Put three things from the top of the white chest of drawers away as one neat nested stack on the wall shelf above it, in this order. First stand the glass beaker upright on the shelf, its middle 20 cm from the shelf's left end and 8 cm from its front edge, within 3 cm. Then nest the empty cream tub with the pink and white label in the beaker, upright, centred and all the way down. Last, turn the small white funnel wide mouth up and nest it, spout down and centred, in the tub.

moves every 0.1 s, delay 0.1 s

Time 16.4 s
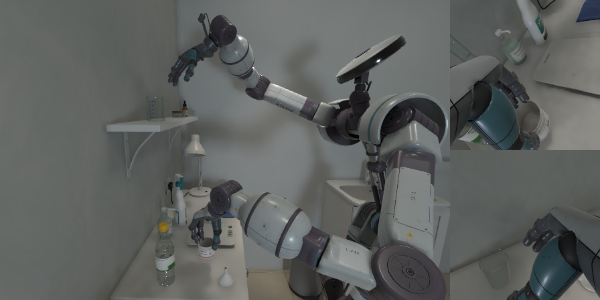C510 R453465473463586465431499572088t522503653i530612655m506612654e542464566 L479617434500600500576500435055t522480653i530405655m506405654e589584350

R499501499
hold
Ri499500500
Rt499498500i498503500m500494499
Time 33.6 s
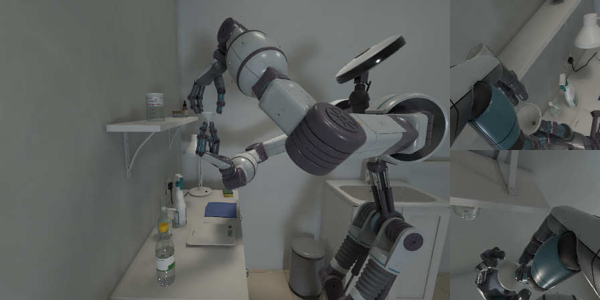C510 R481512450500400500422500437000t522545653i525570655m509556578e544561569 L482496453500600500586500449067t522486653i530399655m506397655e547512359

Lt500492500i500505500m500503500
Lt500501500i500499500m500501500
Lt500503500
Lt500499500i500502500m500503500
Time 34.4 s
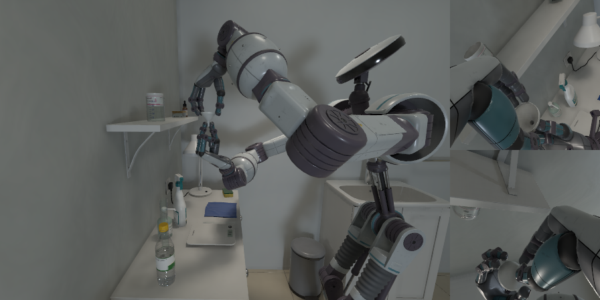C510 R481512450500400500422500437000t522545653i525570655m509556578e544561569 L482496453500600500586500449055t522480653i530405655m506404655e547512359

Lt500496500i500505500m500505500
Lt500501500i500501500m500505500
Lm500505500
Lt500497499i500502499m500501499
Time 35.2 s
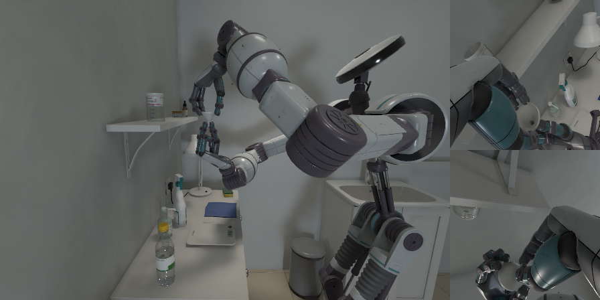C510 R482512450500400500422500437000t522545653i525570655m509556578e544561569 L482496453500600500586500449047t521477653i530409654m506409654e547512359

hold
Lm500503499
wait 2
Rt501506498i501494498
Rt500501500i500498500
Rt500499500i500501500
hold
Rt500499500i500501500
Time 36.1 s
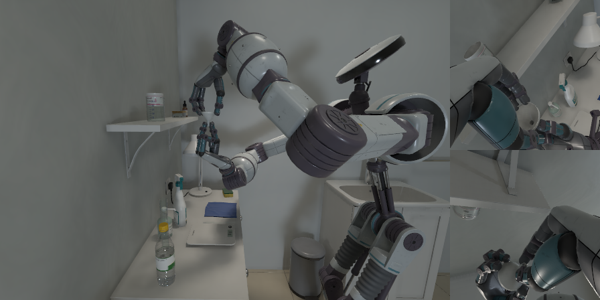C510 R481512450500400500422500437000t522544654i525572656m509556578e544561569 L482496453500600500586500449046t521476653i530409654m506410654e547512359

Rt500499500i500501500
Rt500496500i499504500
Rt500493500i499507499m500499505
Rt500491499i499509499
Rt500492500i499508500m500499510
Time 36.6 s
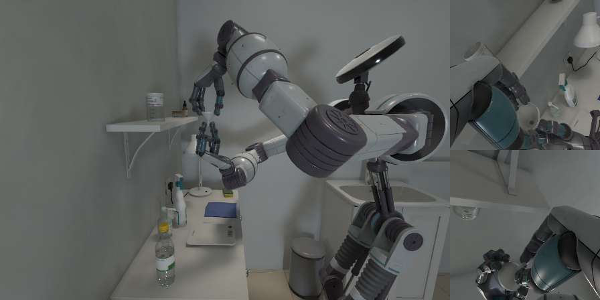C510 R481512450500400500422500437007t522539654i524577655m509555581e544561569 L482496453500600500586500449046t521476653i530409654m506410654e547512359

Ri499505500m500500506
Rm500501505
Rm500500503
Rm500500503
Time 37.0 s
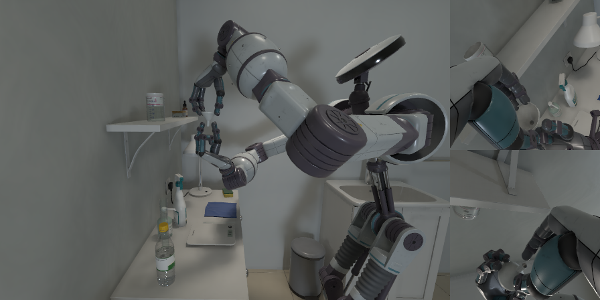C510 R481512450500400500422500437016t522532654i523583655m509555589e544561569 L482496453500600500586500449046t521476653i530409654m506410654e547512359

R500502500m500500503 L500498500
R500507500 L500492500
R501515500m500500502 L500483500
R503524503 L499472500
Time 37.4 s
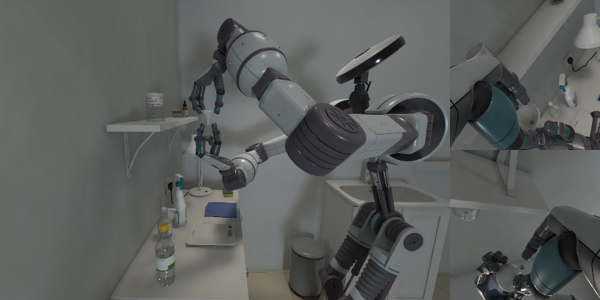C510 R482515450500400500422500437016t522532654i523583655m509555592e545563569 L481493452500600500586500449046t521476653i530409654m506410654e546510360

R508530507e508511505 L497462500e495474510
R518531516e512511515 L494456501e494468514
R527527522e516512523 L490452501
R531528525e519513526 L486453503500501501500
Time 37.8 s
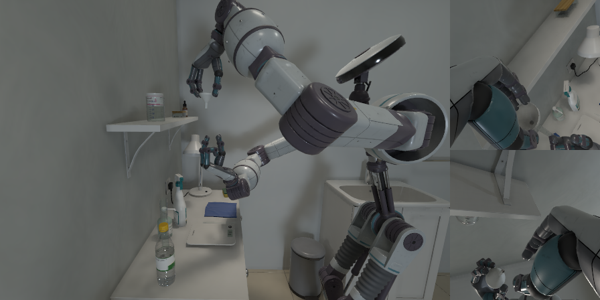C510 R490529457500400500422500437016t522532654i523583655m509555593e550568575 L478472452500600501586500449046t521476653i530409654m506410654e543497366

R529525524e519511524 L479456504500502501500
R523519519e515508519 L469466507499505501500
R515513513e510505513 L459479510499507501500
R507507507 L453492513500509501500
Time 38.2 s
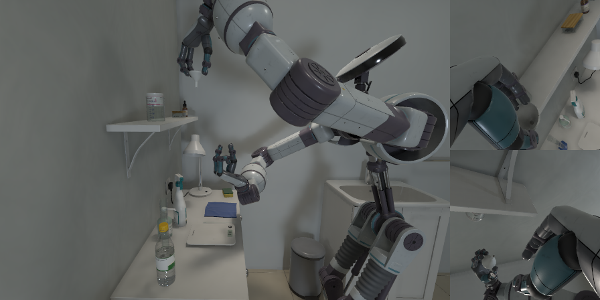C510 R499536465500400500422500437016t522532654i523583655m509555593e556572584 L464459456500600500581500442046t522476653i530409654m506410654e539485378

R501502502 L451498514500510501500
L450502514500510501500
L452503514500510502500
L457503513500509502500
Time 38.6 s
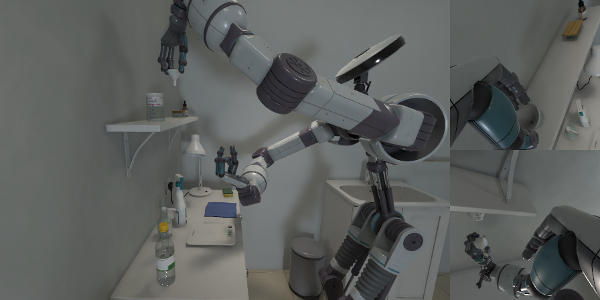C510 R499537465500400500422500437016t522532654i523583655m509555593e557572584 L446459461501600501572500431046t522476653i530409654m506410654e534478397

L461502512500508502500
L466502510499506502500
L472501509499505502500
L481501506499504502500
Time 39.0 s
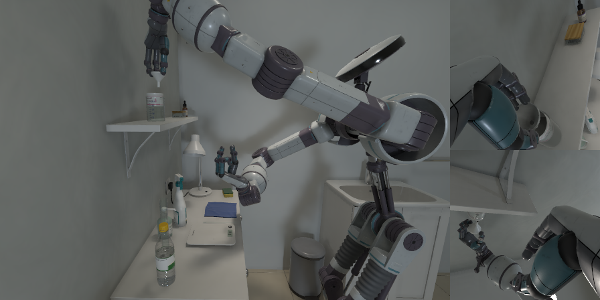C510 R499537465500400500422500437016t522532654i523583655m509555593e557572584 L431460465501600501565500424046t522476653i530409654m506410654e535466419

L491501503
hold
hold
hold
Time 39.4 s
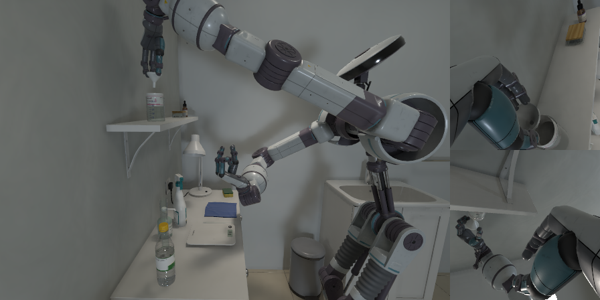C510 R499536465500400500422500437016t522532654i523583655m509555593e557572584 L429460466500600500563500423046t522476653i530409654m506410654e536463424

hold
hold
L500499503
R500500501
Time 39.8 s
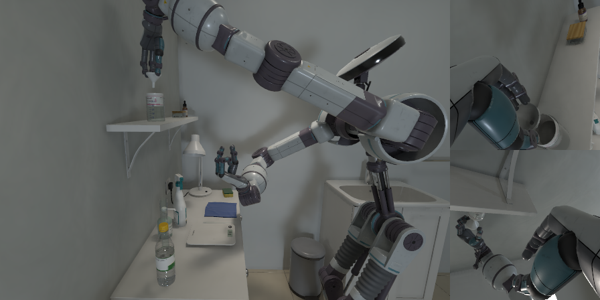C510 R499536465500400500422500437016t522532654i523583655m509555593e557572584 L429460467500600500564500423046t522476653i530409654m506410654e536463424

hold
hold
hold
L500506500
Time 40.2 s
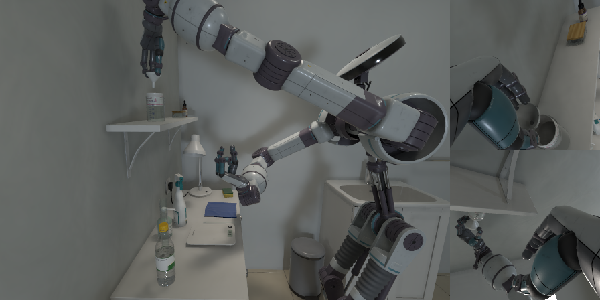C510 R499536465500400500422500437016t522532654i523583655m509555593e557572584 L429460467499600500564500423046t522476653i530409654m506410654e536463425

L501512500
L500519498
L500521498
L500521499
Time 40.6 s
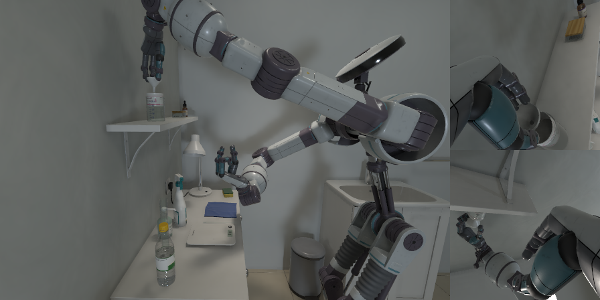C510 R499537465500400500422500437016t522532654i523583655m509555593e557572584 L429467466499600499564500423046t522476653i530409654m506410654e533473416

L501519500e496518483
L501515501
L501511501
L500508500501500499500
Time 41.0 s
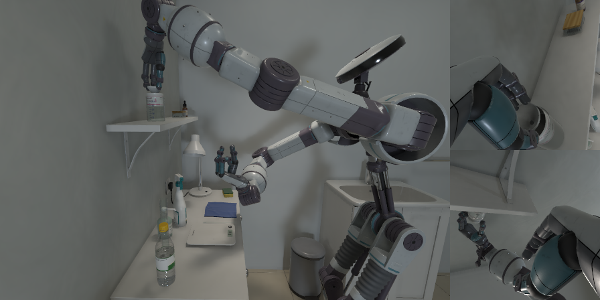C510 R499536465500400500422500437016t522532654i523583655m509555593e557572584 L429474467499600499564500423046t522476653i530409654m506410654e531480410

L500505499
hold
L500501500
hold
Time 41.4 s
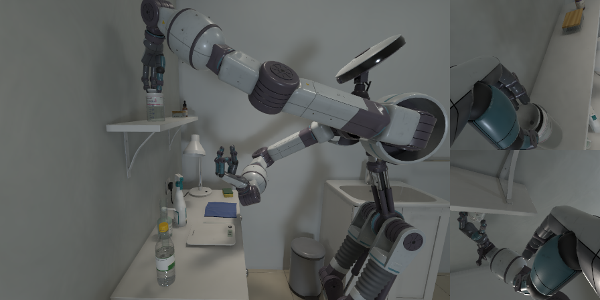C510 R499537465500400500422500437016t522532654i523583655m509555593e557572584 L429475466500600500564500423046t522476653i530409654m506410654e531481410

hold
hold
hold
L499500499
L500500498
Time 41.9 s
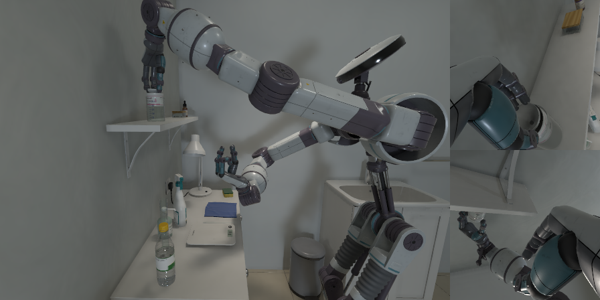C510 R499537465500400500422500437016t522532654i523583655m509555593e557572584 L429475466500600500564500423046t522476653i530409654m506410654e531481410

hold
hold
hold
Lt501496499i499504499m500501500
Lt501500500i500501500m500501500
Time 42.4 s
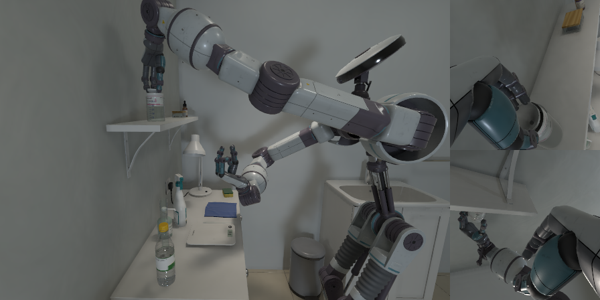C510 R499537465500400500422500437016t522532654i523583655m509555593e557572584 L429475466500600500564500423046t522476653i530409654m505410654e531481409

Lt500501500i500499500m500499500
L500500500
Lt499500500i500499500m500498500
Lt500501500i500499500m500498500
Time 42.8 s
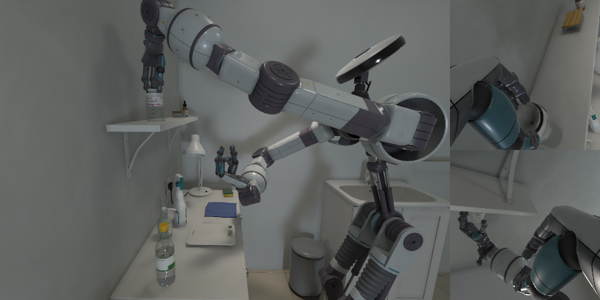C510 R499536465500400500422500437016t522532654i523583655m509555593e557572584 L429475466500600500564500423049t522478653i530408655m505409654e531481410

Lt500505500i500495500m500495500
Lt500509500i500490500m500491500
Lt500507500i500492500
Lt500503500i500496500
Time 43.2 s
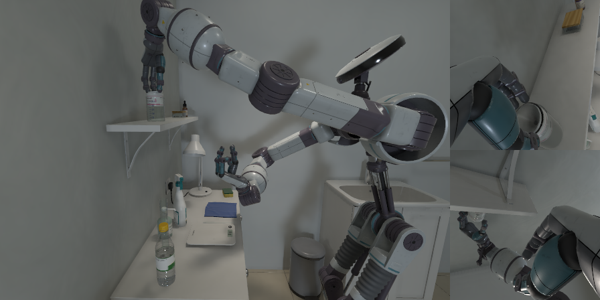C510 R499537465500400500422500437016t522532654i523583655m509555593e557572584 L429475466500600500564500423062t522484653i530401655m505402654e531481410

hold
hold
L500497500
L500491500
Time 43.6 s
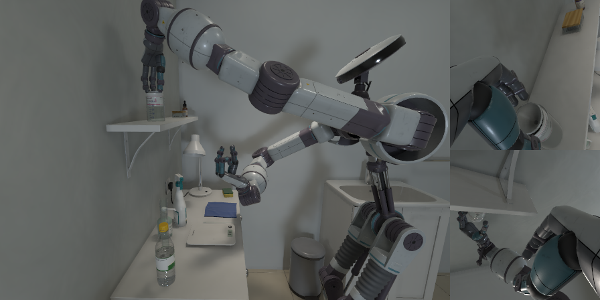C510 R499537465500400500422500437016t522532654i523583655m509555593e557572584 L429475466500600500564500423066t522485653i530399655m505399654e531480410

L501482500
L504473499
L515471497
L531476494
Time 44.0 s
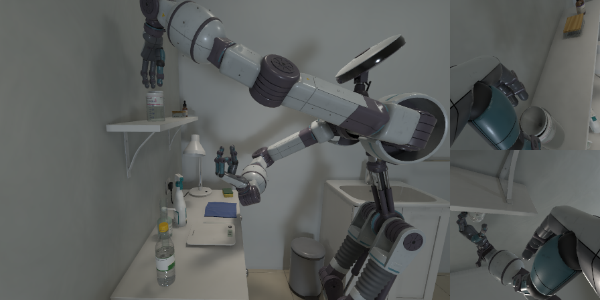C510 R499536465500400500422500437016t522532654i523583655m509555593e557572584 L432464466500600500564500423066t522485653i530399655m505399654e533473412

L542483488e502515456
R500500497 L547486486e504516455
L549487487e506513460
L549487490e507510465
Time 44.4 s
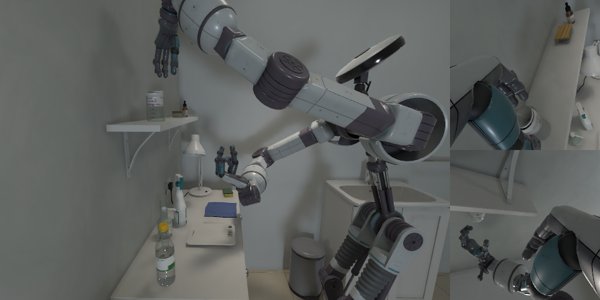C510 R499536465500400500422500437016t522532654i523583655m509555593e557572584 L448459461499600500564501423066t522485653i530399655m505399654e535480394

R500500502 L544488492
L534492493
L521494495
L508498498
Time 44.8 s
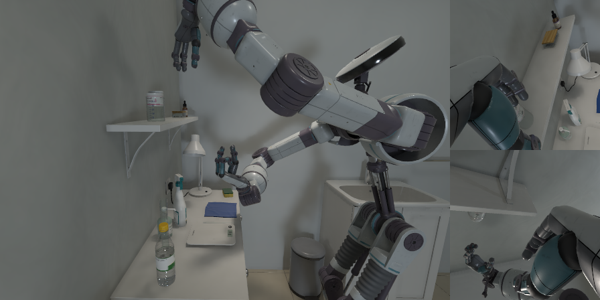C510 R499536465501400500422500437016t522532654i523583655m509555593e557572584 L465454458498600500564501423066t522485653i530399655m505399654e537482385

hold
L500500501
hold
hold
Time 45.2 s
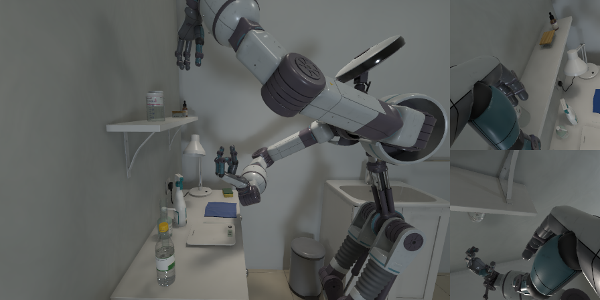C510 R499537465500400500422500437016t522532654i523583655m509555593e557572584 L466454458500600500564500423066t522485653i530399655m505399654e537482385

hold
L500500499
L500500500
hold
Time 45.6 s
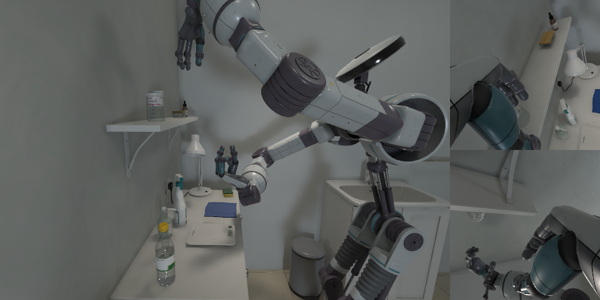C510 R499536465500400500422500437016t522532654i523583655m509555593e557572584 L466454458500600500564500423066t522485653i530399655m505399654e537482385

hold
hold
hold
hold
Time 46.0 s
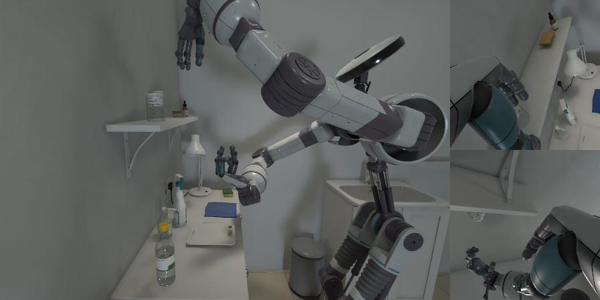C510 R499536465500400500422500437016t522532654i523583655m509555593e557572584 L466453458500600500564500423066t522485653i530399655m505399654e537482385

hold
hold
hold
hold
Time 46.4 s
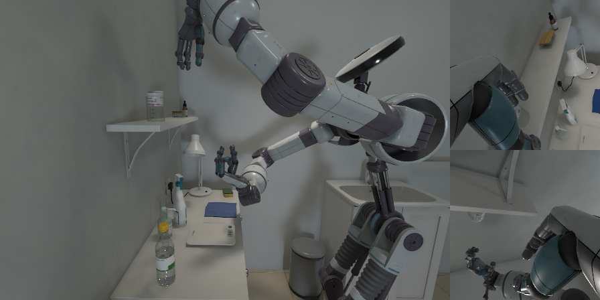C510 R499536465500400500422500437016t522532654i523583655m509555593e557572584 L466454458500600500564500423066t522485653i530399655m505399654e537482385

done
